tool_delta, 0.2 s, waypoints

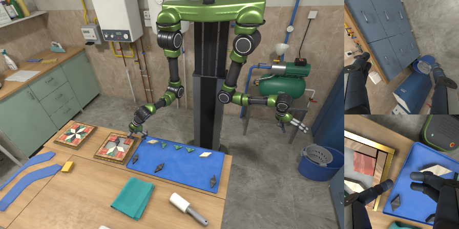R -317 970 899, -1 100 -1, 99 1 14, 31, tips 0 -25 129, 12 24 131, -12 24 131. L 687 922 848, 59 71 -38, -39 66 64, 126, tips 0 75 145, 12 -74 147, -12 -74 147. Base. Camera 1874, -6 65 76, 100 9 0

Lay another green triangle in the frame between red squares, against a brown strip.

R479573500499500496501t500500500i500500500m500499500 L500500500 B500500500
